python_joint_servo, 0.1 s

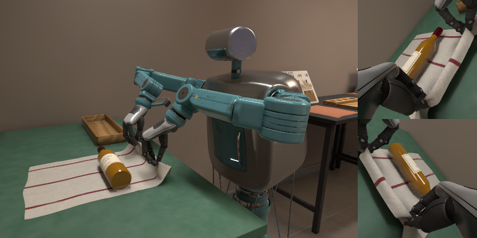R joints 122 45 -101 126 -115 68 -109, 512 -117 53, 1 1 -100, 95 31 1, 0, tips 15 40 125, 22 51 126, 3 47 126. L joints 111 39 -89 122 63 -74 65, 519 82 54, 2 -1 -100, -93 38 -2, 0, tips 15 -38 125, 21 -49 125, 6 -48 126. Torso joints 171. Base. Camera 817 754 365, -48 -84 -24, -87 50 0
right.servo_j([2.132, 0.782, -1.759, 2.204, -2.006, 1.191, -1.907])
right.gripper.move(0.000)
right.move_thumb(0.015, 0.040, 0.125)
right.move_index(0.022, 0.051, 0.126)
right.move_middle(0.003, 0.047, 0.126)
left.servo_j([1.943, 0.686, -1.552, 2.134, 1.095, -1.291, 1.140])
left.gripper.move(0.000)
left.move_thumb(0.015, -0.038, 0.125)
left.move_index(0.021, -0.049, 0.125)
left.move_middle(0.006, -0.048, 0.126)
torso.move(0.171)
base.move(0.000, 0.000, 0.000)

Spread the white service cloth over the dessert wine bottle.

right.servo_j([2.149, 0.770, -1.746, 2.147, -1.959, 1.184, -1.960])
right.gripper.move(0.001)
right.move_thumb(0.019, 0.072, 0.108)
right.move_index(0.019, 0.030, 0.115)
right.move_middle(0.006, 0.036, 0.119)
left.servo_j([1.975, 0.674, -1.556, 2.084, 1.135, -1.274, 1.104])
left.move_thumb(0.019, -0.071, 0.109)
left.move_index(0.018, -0.027, 0.114)
left.move_middle(0.005, -0.036, 0.119)
